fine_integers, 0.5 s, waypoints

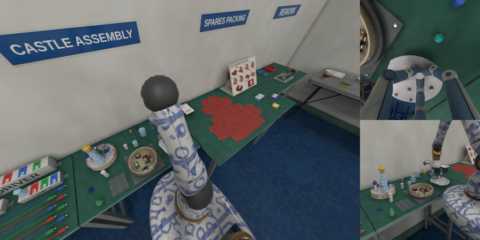R 449 -81 59, 1 0 -100, 17 -99 0, 12, tips 0 -14 144, 12 6 144, -12 8 144. Base. Camera 6 106 739, 56 -39 -73, -57 -82 0
44914,-8145,5858,-31289,-2631,-141,1194,0,-1394,14444,1151,647,14377,-1241,801,14442,0,0,0

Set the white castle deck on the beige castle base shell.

42923,1383,8406,-29028,-11827,-57,3639,0,1909,11943,-2552,-1456,10574,2562,-1604,10439,-8,1,1
